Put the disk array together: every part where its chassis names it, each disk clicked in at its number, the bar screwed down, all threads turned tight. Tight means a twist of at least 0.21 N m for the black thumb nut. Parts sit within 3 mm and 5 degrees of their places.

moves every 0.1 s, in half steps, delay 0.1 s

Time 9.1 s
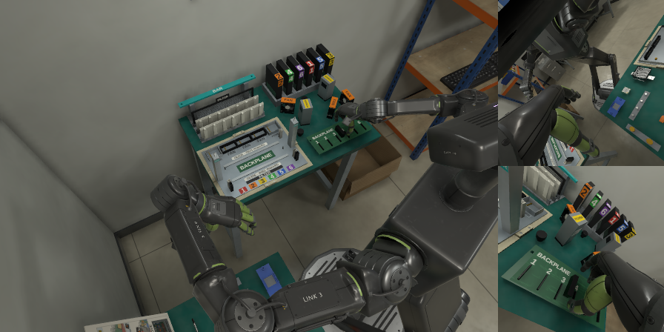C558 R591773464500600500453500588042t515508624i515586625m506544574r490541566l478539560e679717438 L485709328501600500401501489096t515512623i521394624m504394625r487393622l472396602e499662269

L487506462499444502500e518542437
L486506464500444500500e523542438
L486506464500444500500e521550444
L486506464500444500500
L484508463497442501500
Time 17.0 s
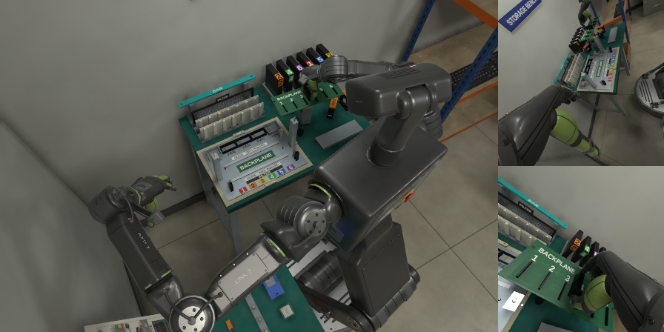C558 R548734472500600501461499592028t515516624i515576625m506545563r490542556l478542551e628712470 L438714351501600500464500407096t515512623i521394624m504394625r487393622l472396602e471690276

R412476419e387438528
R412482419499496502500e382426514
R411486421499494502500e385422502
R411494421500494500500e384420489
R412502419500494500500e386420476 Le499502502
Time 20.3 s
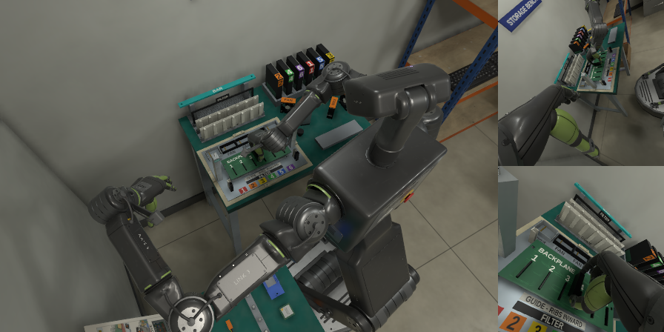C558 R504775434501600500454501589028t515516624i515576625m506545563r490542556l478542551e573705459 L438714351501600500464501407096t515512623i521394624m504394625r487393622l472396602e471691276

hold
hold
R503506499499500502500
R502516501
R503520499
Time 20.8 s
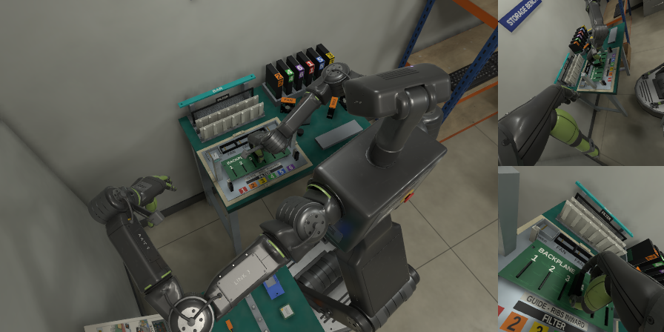C558 R504777434500600499454501589028t515516624i515576625m506545563r490542556l478542551e573707459 L438714351501600500464501407096t515512623i521394624m504394625r487393622l472396602e471691276

R501518498
R503510499
hold
hold
R503498499t500512498i501489498
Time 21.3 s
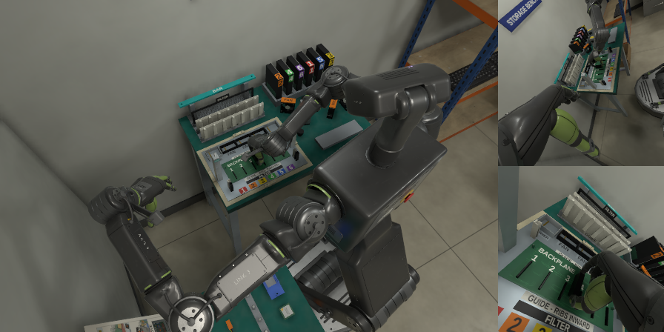C558 R504781434500600499454501589031t514515624i515577625m506545563r490542556l478542551e573708458 L438714351501600500464501407096t515512623i521394624m504394625r487393622l472396602e471691276

Rt499500500i500499500
Rt500498500i500502500
Rt500496500i500504500
Rt500491500i500509500m500499503r500499502l500499501
Ri500509500m500500506r501497503l500500503
Rt500495500i500505500m500500506r500499506l500499504
Rt501499500m500500506r500500504l501497504
R503496499t501501500m500499505r500500503l501498505
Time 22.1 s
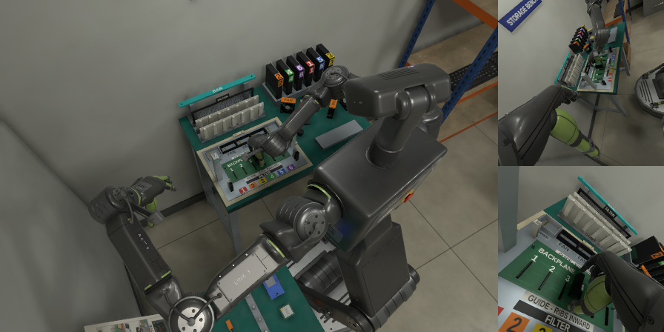C558 R504781434500600499454501589044t514506624i515586625m506544569r490540561l478541554e573708458 L438714351501600500464501407096t515512623i521394624m504394625r487393622l472396602e471691276

R503494499r500500502
R502492501m500500502r500500502
Rr500500502l500500502
Rm500500501r500500502
Rr500500502
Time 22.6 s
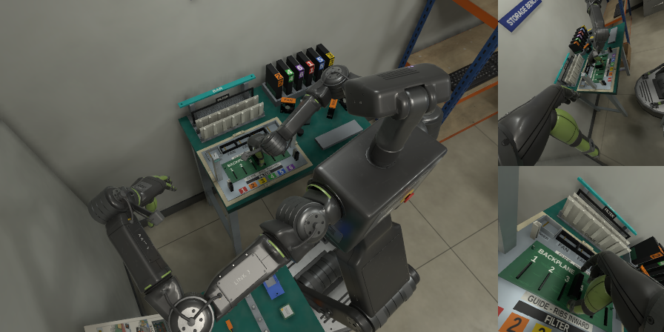C558 R504780434500600499454501589042t515507624i515586625m506544574r490540565l478539560e573708458 L438714351501600500464501407096t515512623i521394624m504394625r487393622l472396602e471691276

hold
Rt500499500i501501500m500500501
Rt500495501i502506501m499501512
Rt500488501i505512501m499514534
Rt500484499i506513500m499544546
Rt500487497i507512498m501557535
Rm501547515
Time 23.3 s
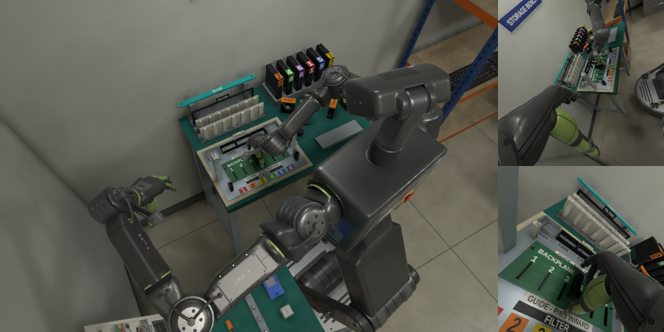C558 R504780434500600499454500589075t515493625i521600626m505567616r490540566l478539560e573708458 L438714351501600500464501407096t515512623i521394624m504394625r487393622l472396602e471691276

Rt500496499m501538506
Rm501514500
Rm500503499
Rm500499500
R504496498
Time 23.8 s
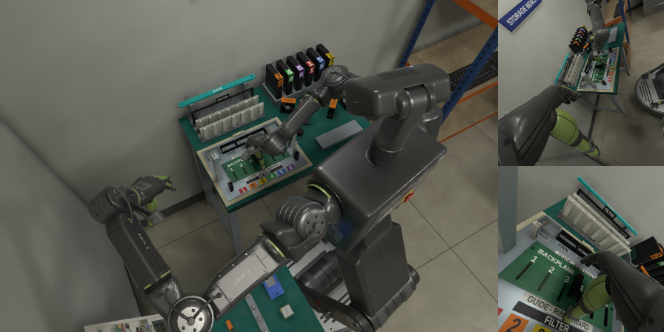C558 R504780435500600499454501589096t515487623i524605624m506607625r490540566l478539560e573708458 L438714351501600500464501407096t515512623i521394624m504394625r487393622l472396602e471691276

R509490508500502500500t500512501i500484501m500487500e508500506
R516476526500506500500e519494515
R530464552500514500500t500514501i500487500m500488500
R542458577502522501500i500489500m500488500
R554456595502526501500i500488500m500488500
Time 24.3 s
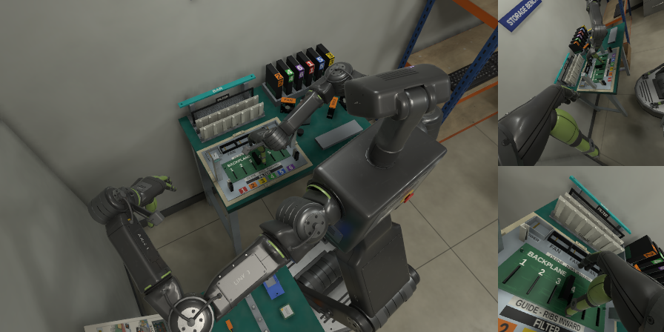C558 R508775442500600500460500592075t515501624i524588625m506593625r490540566l478539560e580705464 L438714351501600500464501407096t515512623i521394624m504394625r487393622l472396602e471691276

R558456604500528500500i500488500m500488500
R561458606500530500500t500503498i500495500m500488500
R560460608501532498500t500509499i500495500m500495500
R560464608501532498500t500511500m500495500
R561468609501532498500t500512500m500497500
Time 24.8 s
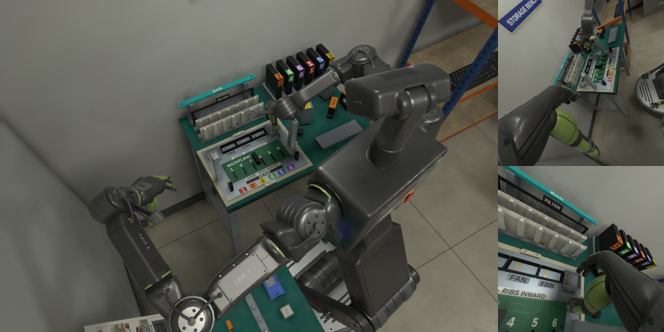C558 R524764470500600500487500599050t515510624i524575625m506576625r490540566l478539560e598696472 L438714351501600500464501407096t515512623i521394624m504394625r487393622l472396602e471691276

R560472608501530498500t500504500i500497500m500495500l501500499
R558480604500530500500t500503500i499500500m500499500
R550492587500526500500t500504499i500498499m500498499
R537508563503518499500t501513498i499495499m500495498r500500498l500500498
R521526536503510499500t500502500i500499500m500499500r500501500l500500501
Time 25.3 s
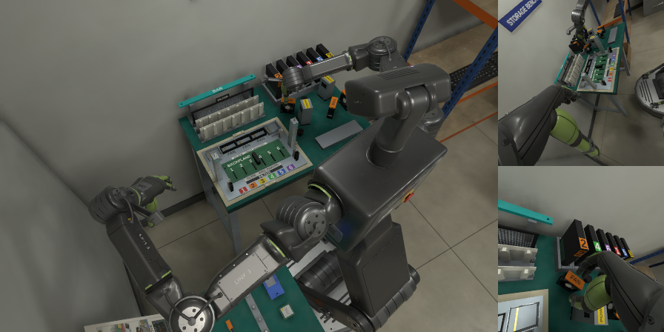C558 R537759495500600500512500599038t515519624i523572625m506572625r490540566l479539559e609693474 L438714351501600500464501407096t515512623i521394624m504394625r487393622l472396602e471691276

R510540514i500503501m500503501r500500501l500500501
R503534502t499495501 L503498499
R503516499
R503502499
hold
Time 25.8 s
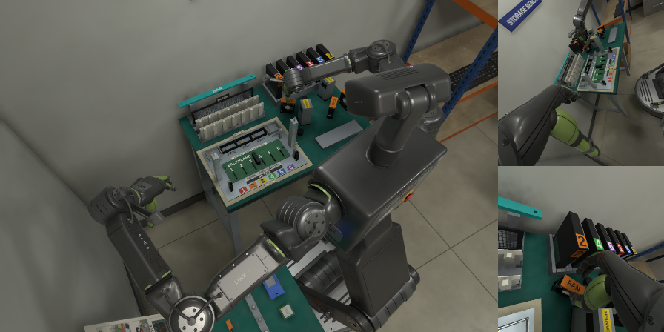C558 R539766500500600501516499599037t515521624i523573626m506573625r490540566l479539560e609697474 L438714351501600500464501407096t515512623i521394624m504394625r487393622l472396602e471691276

hold
hold
R503514499499500502500
R504528498t500505500i500494500m500495500
R504536498497500501500
R503530499t500505500i500494500m500495500
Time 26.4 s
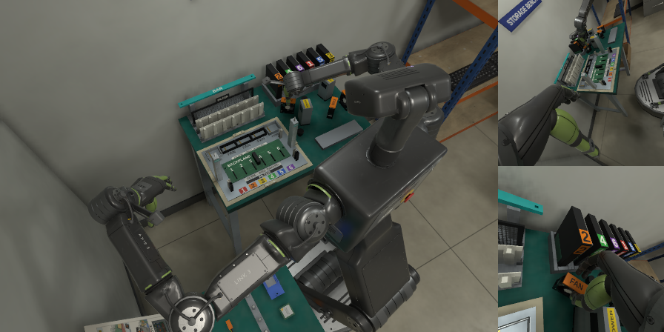C558 R540771500500600500516500599032t515523624i523570626m506571625r490540566l479539560e609698474 L438714351501600500464501407096t515512623i521394624m504394625r487393622l472396602e471691276

R501518498t500504500i500494500m500495500
R501506498t500504500i500494500m500495500
Rt500504500i500494500m500495500
Rt500499500i500499499m500495500
Rt500506499i500495499m500498499
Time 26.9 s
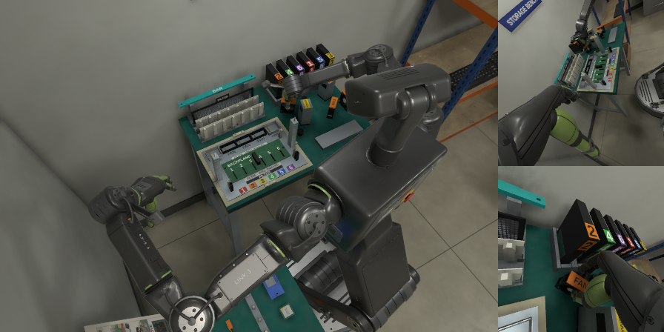C558 R539774499500600500516500599022t515527625i524564626m506564626r490540566l479539560e608700473 L438714351501600500464501407096t515512623i521394624m504394625r487393622l472396602e471691276

Rt501517495i499491497m500494497r500500497l500500498
Rt503528490i498486495m500490495
Rt503529489i497485495m499488495r500500497l501500497
R503494499i497484494m499487494r500500497
R499478497r500500497l501501497
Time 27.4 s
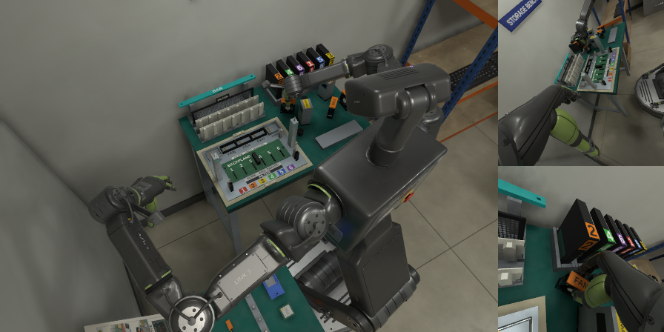C558 R539774499500600499516501599019t515529624i523563626m506563625r490540563l479539557e608701473 L438714351501600500464501407096t515512623i521394624m504394625r487393622l472396602e471691276

R494462491500496500500r500500497
R475454473500484500500r500500497l500500498
R457454454499474502500r500500497l500500498
R437458436497464501500
R428468425496458499500
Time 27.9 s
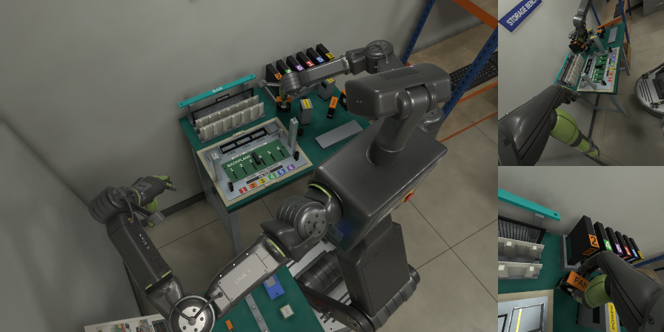C558 R530764490500600499499501600019t515529624i523563626m506563625r491540558l479540553e605696474 L438714351501600500464501407096t515512623i521394624m504394625r487393622l472396602e471691276

R422478418496454499500r499501499l500501498
R422488418497454501500
R428498425497458501500
R437508436497464501500r500501499l500501499
R458520455497474501500
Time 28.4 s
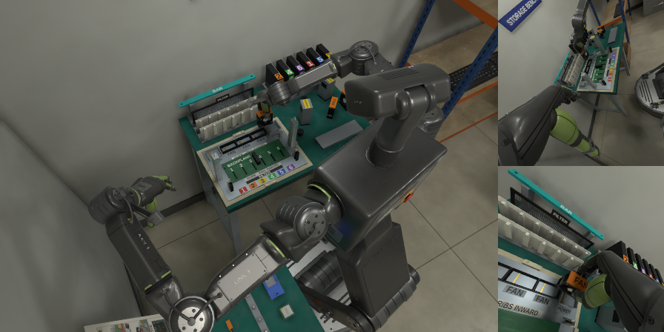C558 R510762470502600496460504592019t515529624i523563626m506563625r490541557l478541551e591695470 L438714351501600500464501407096t515512623i521394624m504394625r487393622l472396602e471691276

R477524473497486501500
R493516488500494500500r500502499
hold
hold
hold
R503498499501500506500
